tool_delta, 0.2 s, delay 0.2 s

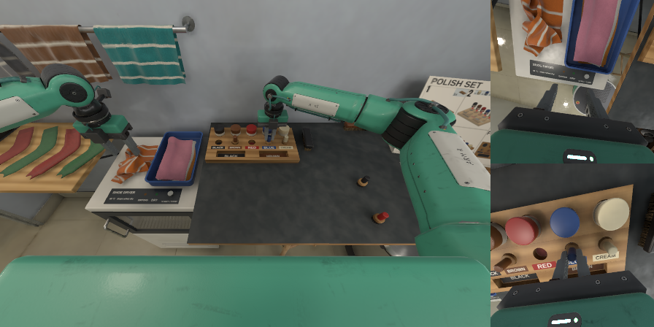R 104 486 523, 0 100 -1, 100 0 0, 16. L -380 384 348, 0 100 0, 100 0 0, 58. Base. Head 0 52. Camera 1393, 0 79 61, 100 0 0

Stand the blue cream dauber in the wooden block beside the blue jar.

R500499504500500500493 L500500500 B500500500
